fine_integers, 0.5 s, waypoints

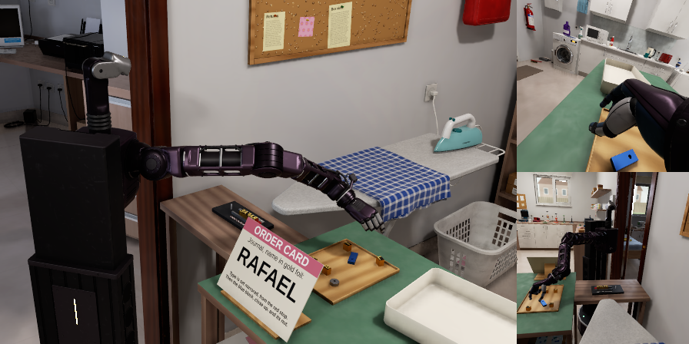R 256 -789 947, 20 -47 -86, -69 -69 22, 20, tips 13 17 105, 13 62 106, 6 36 62, -8 34 55, -18 32 50. Base. Camera -1348 -766 1805, 89 20 -40, 23 -97 3
25594,-78858,94690,25282,-9583,5126,1976,1293,1671,10470,1283,6170,10557,551,3644,6194,-815,3402,5513,-1765,3235,5036,0,0,0

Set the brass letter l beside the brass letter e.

19906,-80780,89824,23694,-13723,7394,1936,1261,1707,10422,1276,6163,10554,512,3648,6176,-817,3405,5509,-1793,3286,4985,8,-7,3
